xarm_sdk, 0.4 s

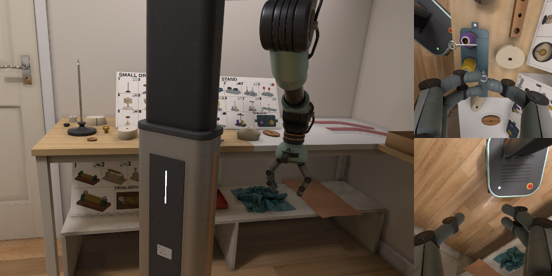R 113 -247 767, 0 0 -100, 0 100 0, 59, tips 0 -39 145, 12 38 146, -12 38 146. L 455 231 971, 0 1 -100, 76 65 1, 4, tips 0 12 129, 12 -10 131, -12 -7 130. Base. Camera -769 -399 1151, 87 42 -27, 45 -89 6
right.set_servo_cartesian([112.6, -246.6, 766.6, 179.9, -0.1, -180.0])
right.set_gripper_position(400)
right.move_thumb(0.0, -38.9, 145.4)
right.move_index(11.5, 37.6, 146.4)
right.move_middle(-11.5, 37.6, 146.4)
left.set_servo_cartesian([455.3, 230.8, 971.2, 179.7, -0.5, 130.6])
left.set_gripper_position(24)
left.move_thumb(0.0, 12.4, 129.5)
left.move_index(11.5, -9.7, 131.2)
left.move_middle(-11.5, -6.9, 130.2)
base.move(0.0, 0.0, 0.0)

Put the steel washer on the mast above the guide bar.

right.set_servo_cartesian([112.5, -246.7, 766.6, 179.9, -0.2, -180.0])
right.set_gripper_position(403)
right.move_thumb(0.0, -39.2, 145.5)
right.move_index(11.5, 37.9, 146.4)
right.move_middle(-11.5, 37.9, 146.4)
left.set_servo_cartesian([455.4, 231.3, 965.2, 179.7, -0.5, 130.6])
left.set_gripper_position(6)
left.move_thumb(0.0, 10.7, 128.5)
left.move_index(11.5, -6.7, 129.4)
left.move_middle(-11.5, -6.8, 130.3)
base.move(0.2, 0.0, 0.0)
